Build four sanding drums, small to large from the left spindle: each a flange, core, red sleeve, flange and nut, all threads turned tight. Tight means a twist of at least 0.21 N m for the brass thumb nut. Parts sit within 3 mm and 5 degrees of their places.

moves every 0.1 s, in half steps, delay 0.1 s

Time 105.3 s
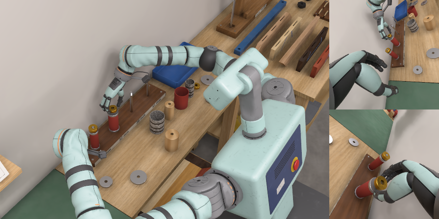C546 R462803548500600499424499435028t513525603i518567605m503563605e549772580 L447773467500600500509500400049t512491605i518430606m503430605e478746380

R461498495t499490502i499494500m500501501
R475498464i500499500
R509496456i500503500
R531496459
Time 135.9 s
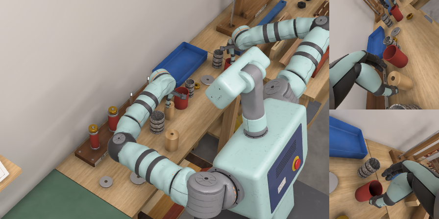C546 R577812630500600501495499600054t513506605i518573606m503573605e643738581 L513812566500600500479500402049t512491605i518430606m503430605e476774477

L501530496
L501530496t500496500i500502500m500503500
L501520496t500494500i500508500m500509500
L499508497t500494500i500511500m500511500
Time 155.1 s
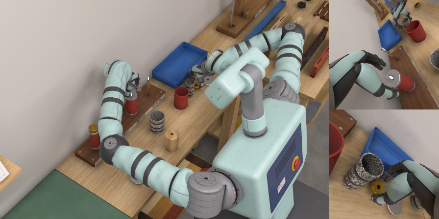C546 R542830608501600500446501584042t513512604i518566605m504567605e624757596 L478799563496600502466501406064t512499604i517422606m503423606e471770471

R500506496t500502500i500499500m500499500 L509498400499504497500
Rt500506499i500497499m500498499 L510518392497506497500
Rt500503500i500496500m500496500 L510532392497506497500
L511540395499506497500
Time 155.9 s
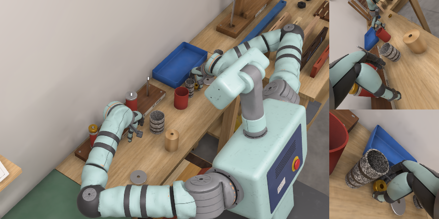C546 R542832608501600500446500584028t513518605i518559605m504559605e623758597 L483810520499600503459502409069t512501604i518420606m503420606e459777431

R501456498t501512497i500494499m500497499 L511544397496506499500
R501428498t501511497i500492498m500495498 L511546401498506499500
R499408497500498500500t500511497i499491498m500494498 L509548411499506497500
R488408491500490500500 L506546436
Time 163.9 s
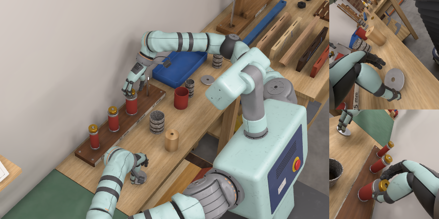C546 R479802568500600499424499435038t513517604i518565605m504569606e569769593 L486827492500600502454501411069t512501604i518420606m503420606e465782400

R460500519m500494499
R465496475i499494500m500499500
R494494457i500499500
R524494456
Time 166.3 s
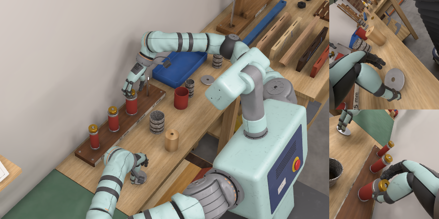C546 R479803568500600499424499435038t513517604i518566605m504569607e569769593 L486827492500600502454501411069t512501604i518420606m503420606e465782400

R460500519i499494500m500494498
R463496475i499493500m500498499
R492494456i500498500m500500501
R524494456m500501501
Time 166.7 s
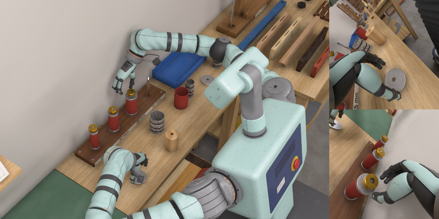C546 R471803569500600499424499435033t513516604i518562605m503562604e560769589 L486827493500600501454501411069t512501604i518420606m503420606e465782400

R537496456i500501500
R537496456t507504501e523496513
R546496482t508509500e536494518
R552498514t504506500
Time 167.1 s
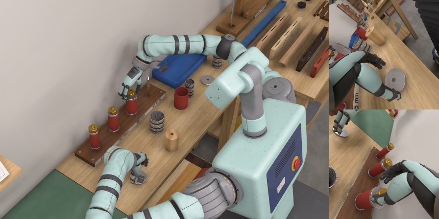C546 R479803562499600500424499435036t512514605i518562605m503562605e565768592 L486827493500600501454501411069t512501604i518420606m503420606e465782400

R518498535t501502500
R478498545t499500500
R462498554
R462500554t499499500m499492498
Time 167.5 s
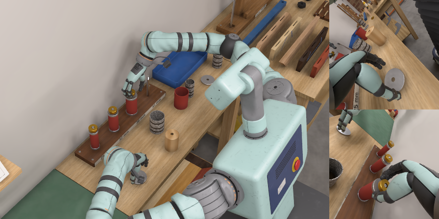C546 R479803568500600499424499435038t513517605i518565606m504569607e569768593 L486827492500600502454501411069t512501604i518420606m503420606e465782400

R460500519m499494499
R460498476i499493500m500498500
R475494471i500498500m500501500
R493496486m500501500
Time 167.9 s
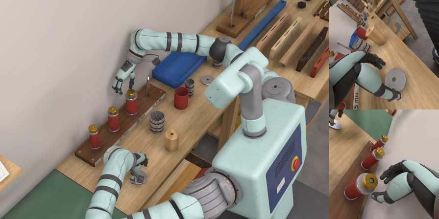C546 R471803570500600499424499435033t513516605i518562605m503562605e560769589 L486827493500600501454501411069t512501604i518420606m503420606e465782400

Ri500501500
hold
R505496498
R519496484
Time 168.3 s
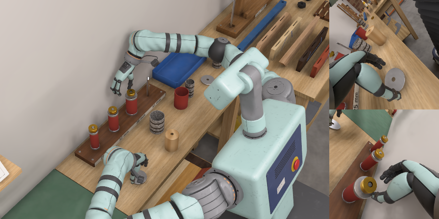C546 R470803569500600499424499435034t513516605i518562605m503563605e559769588 L486827493500600501454501411069t512501604i518420606m503420606e465782400

R533498470
R538498459
R537496455t508503500
R547496478t510508500
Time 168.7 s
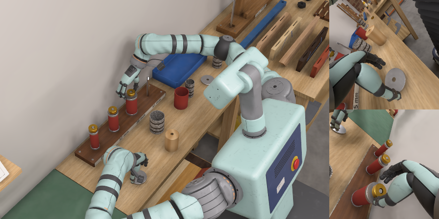C546 R477803562499600500424499435038t510511605i518562605m503563605e565769592 L486827493500600501454501411069t512501604i518420606m503420606e465782400

R553498512t505506500
R518498535t500502500
R477498547t498500500
R462498554
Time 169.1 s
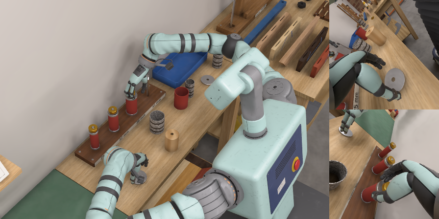C546 R481803567500600499424499435037t514517604i518563605m504570606e569769593 L486827492500600501454501411069t512501604i518420606m503420606e465782400

R462500554m499492499
R460500519i499493499m500494499
R463498473i499494499m500498500e456492474
R492494456i500499500
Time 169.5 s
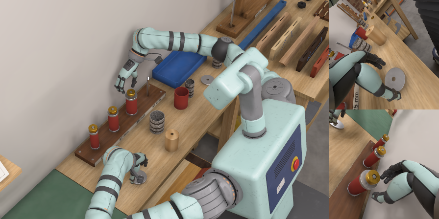C546 R472804571500600499424499435033t513516604i518562605m503562605e560769589 L486827493500600501454501411069t512501604i518420606m503420606e465782400

R523494458m500501500
R536498458
R537496456t507504500
R547496480t509509500
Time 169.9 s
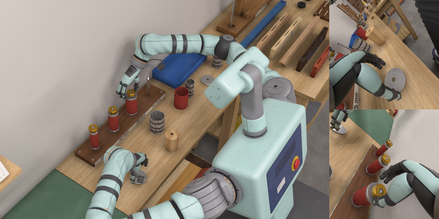C546 R477804563500600500424500435041t508509604i518563605m503563605e564768591 L486827493500600501454501411069t512501604i518420606m503420606e465782400

R553496512t504506500
R520498536t501501500
R478498545t499499500
R460500553
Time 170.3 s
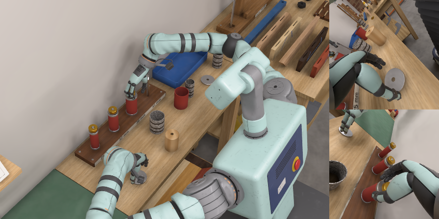C546 R482803566499600499424499435036t514517604i518563605m505568606e571768594 L486827492500600501454501411069t512501604i518420606m503420606e465782400

R460502553m499492499
R460500519t499500500i499494499m499493499
R465496475i499494499m500498499
R494494457i500499500m500501500
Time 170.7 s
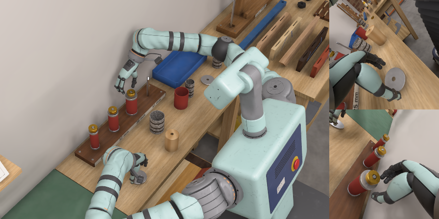C546 R472804572500600499424499435034t513516604i518563605m503562605e562769590 L486827493500600501454501411069t512501604i518420606m503420606e465782400

R523496458m500501500
R534498458
R537496456t507504500
R547496480t509509500e536494518
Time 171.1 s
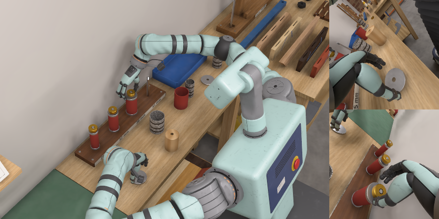C546 R477804563500600500424499435041t508509604i518563605m503562605e564769591 L486827493500600501454501411069t512501604i518420606m503420606e465782400

R552498514t504506500
R518498535t500502500
R478498545t499500500
R462498554
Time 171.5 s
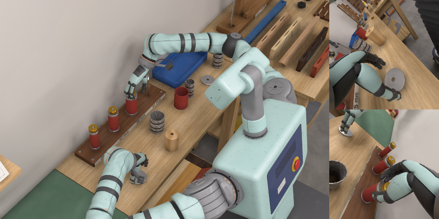C546 R482803566499600499424499435035t514517604i518563605m505567606e571768594 L486827493500600501454501411069t512501604i518420606m503420606e465782400

R462500554t499499500m499492499
R460500519i498493499m500494499
R463498475i499493499m500499500
R492494456i500498500
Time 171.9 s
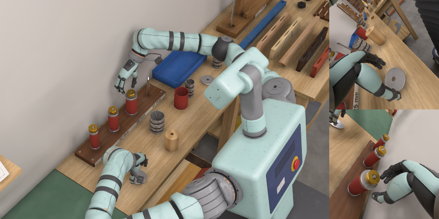C546 R472804572500600499424499435033t513516604i518563605m504562605e562769590 L486827493500600501454501411069t512501604i518420606m503420606e465782400

R524496456i500501500
R536496458
R537496456t508504500i500501500
R547496480t509509500
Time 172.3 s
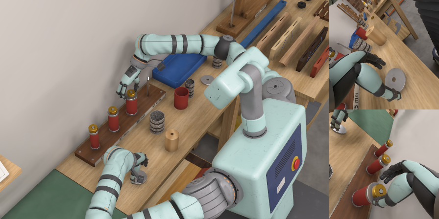C546 R477804563500600500424500435040t508509604i518563605m503562605e564768591 L486827493500600501454501411069t512501604i518420606m503420606e465782400

R552498514t504506500
R518498535t500502500
R478498545t499500500
R462498554
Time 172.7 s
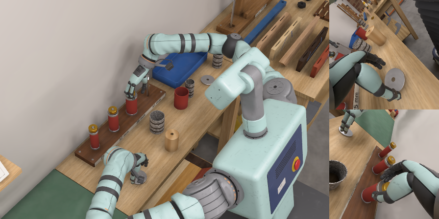C546 R482804566499600499424499435035t514517604i518563605m505567606e571769594 L486827493500600501454501411069t512501604i518420606m503420606e465782400

R462500554t499499500m499492498
R460500521i498494500m499493499
R463498475i499493500m500498500e456494476
R492494456i500498500m500501500
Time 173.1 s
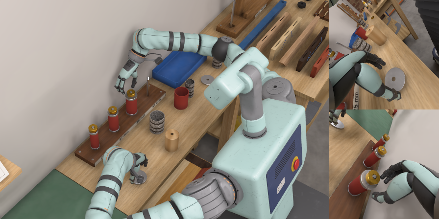C546 R472804572500600499424499435033t513516604i518563605m503561605e562769590 L486827493500600501454501411069t512501604i518420606m503420606e465782400

R523494458
R536496458i500501500m500501500
R539496455t508503501
R550496477t513507501
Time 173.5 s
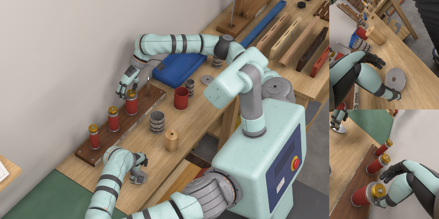C546 R476804564500600500424500435041t505509604i518562605m504563605e564768591 L486827493500600501454501411069t512501604i518420606m503420606e465782400

R551496512t508508500
R518498535t502502500
R477498547t499500500 L501498503
R460500553t498499500
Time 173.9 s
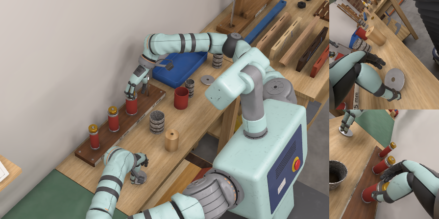C546 R482804566499600499424499435035t515517605i518562605m505567606e571768594 L486827492500600501454501411069t512501604i518420606m503420606e465782400

R459500555t498499500m498492499
R460500521m499493499
R462498476i499494499m500498500
R475494471i500498500
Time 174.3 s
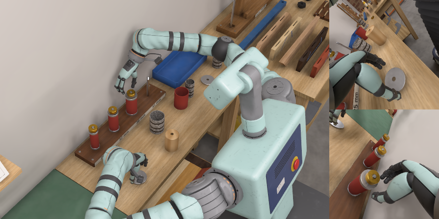C546 R471804571500600499424499435033t513516605i518563605m503561605e560769589 L486827493500600501454501411069t512501604i518420606m503420606e465782400

R493494484m500501500
R501496496i500501500
hold
hold
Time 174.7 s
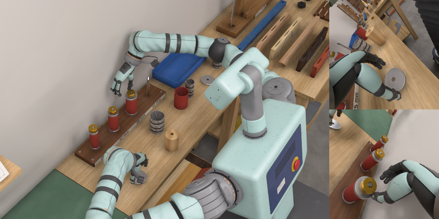C546 R470804569500600500424500435034t513516605i518562605m503562605e559769588 L486827493500600501454501411069t512501604i518420606m503420606e465782400

hold
R529498492
R551500486t500503500i500497500m500497500e546498525
R539500488500504500500t501501500i500495500m500495500
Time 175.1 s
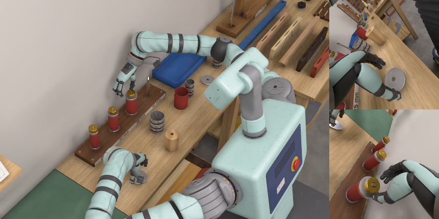C546 R474804568500600500424500435034t511516605i517563605m503562605e561769589 L486827493500600501454501411069t512501604i518420606m503420606e465782400

R515496495500506500500m500495500
R503498499i500498500m500495500
Rt500504499i500498499m500499499
Rt501515497i500492498m500496498
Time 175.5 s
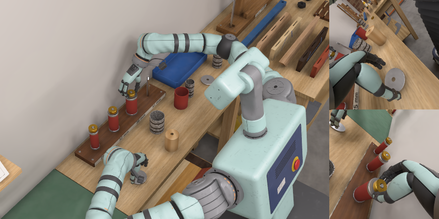C546 R477804567499600500422500437029t513517605i518559605m503558606e566768592 L486827493500600501454501411069t512501604i518420606m503420606e465782400

Rt502526492i500485495m500493497
Rt503531488i499480493m500490496
Rt502522493i499485496m500492498
Rt502520494
R503496499500504500500t503523492i499483495m501491497
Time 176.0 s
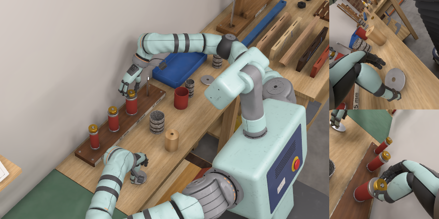C546 R477805567500600500422500437024t512521604i518558605m503558605e566768592 L486827493500600501454501411069t512501604i518420606m503420606e465782400

R503496499500516500500t503526490i499481494m501490496
R502496501500530500500t503524492i499484495m501491497
R502496501500538500500t504527490i499482494m501490496
R502496501500540500500t506530488i499480493m500489496
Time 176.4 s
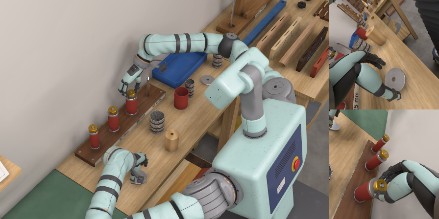C546 R477805567500600500415500447024t511521604i518558605m503558605e568767593 L486827493500600501454501411069t512501604i518420606m503420606e465782400

R502496501500540500500
R502496501500540500500
R502496501500540500500t510530488
R502496501499538502500
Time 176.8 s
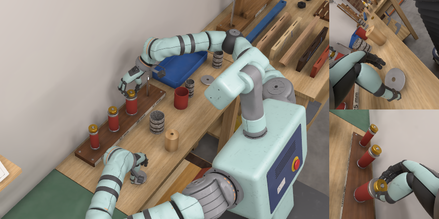C546 R477805567500600500403500474023t508521604i519557605m503557605e570763594 L486827493500600501454501411069t512501604i518420606m503420606e465782400

R502496501500538500500
R502496501500540500500t512530488
R502496501502540501500
R504496501502540501500t514530488
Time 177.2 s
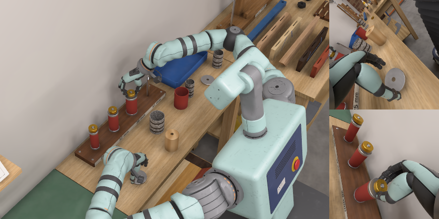C546 R477805567499600499400499502023t506521604i519557605m503557605e570760594 L486827493500600501454501411069t512501604i518420606m503420606e465782400

R504496501500542500500
R504496501500542500500t515530488
R503496503500540500500
R503496503500538500500t516530488m501487495
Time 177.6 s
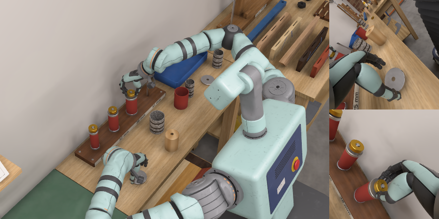C546 R477805567499600500405499531023t507521604i520556605m503558605e567757592 L486827493500600501454501411069t512501604i518420606m503420606e465782400

R503496503500524500500
hold
Rt517531487i497481493
hold
